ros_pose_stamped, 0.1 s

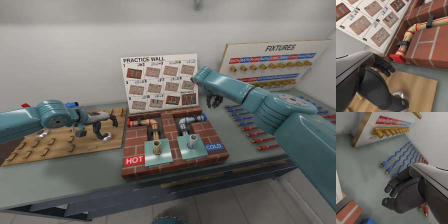R 646 -252 97, -1 -3 -100, 28 -96 2, 11, tips 16 34 124, 24 60 125, 7 60 125. L 488 286 74, -1 -2 -100, -90 43 0, 66, tips 15 -6 124, 23 -88 125, 6 -88 125. Base. Head 0 43. Camera 155 0 507, 73 0 -68, 0 -100 0
right_pose: {position: {x: 0.6457, y: -0.2515, z: 0.0974}, orientation: {x: 0.990, y: 0.140, z: -0.008, w: 0.012}}
right_gripper: {position: 0.0113}
right_thumb: {thumb_x: 0.0156, thumb_y: 0.0340, thumb_z: 0.1242}
right_index: {index_x: 0.0240, index_y: 0.0603, index_z: 0.1254}
right_middle: {middle_x: 0.0067, middle_y: 0.0605, middle_z: 0.1249}
left_pose: {position: {x: 0.4884, y: 0.2857, z: 0.0740}, orientation: {x: 0.535, y: -0.845, z: 0.005, w: 0.008}}
left_gripper: {position: 0.0664}
left_thumb: {thumb_x: 0.0153, thumb_y: -0.0063, thumb_z: 0.1243}
left_index: {index_x: 0.0234, index_y: -0.0878, index_z: 0.1254}
left_middle: {middle_x: 0.0061, middle_y: -0.0877, middle_z: 0.1253}
base: {forward: 0.0000, left: 0.0000, turn_left: 0.000}
head: {pan: -0.002, tilt: 0.751}

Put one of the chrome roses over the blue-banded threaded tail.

right_pose: {position: {x: 0.6457, y: -0.2516, z: 0.0976}, orientation: {x: 0.990, y: 0.140, z: -0.008, w: 0.012}}
right_gripper: {position: 0.0114}
right_thumb: {thumb_x: 0.0156, thumb_y: 0.0338, thumb_z: 0.1242}
right_index: {index_x: 0.0243, index_y: 0.0600, index_z: 0.1256}
right_middle: {middle_x: 0.0066, middle_y: 0.0599, middle_z: 0.1248}
left_pose: {position: {x: 0.4946, y: 0.3188, z: 0.0640}, orientation: {x: 0.513, y: -0.858, z: 0.003, w: 0.002}}
left_gripper: {position: 0.0665}
left_thumb: {thumb_x: 0.0150, thumb_y: -0.0071, thumb_z: 0.1243}
left_index: {index_x: 0.0234, index_y: -0.0877, index_z: 0.1254}
left_middle: {middle_x: 0.0061, middle_y: -0.0875, middle_z: 0.1252}
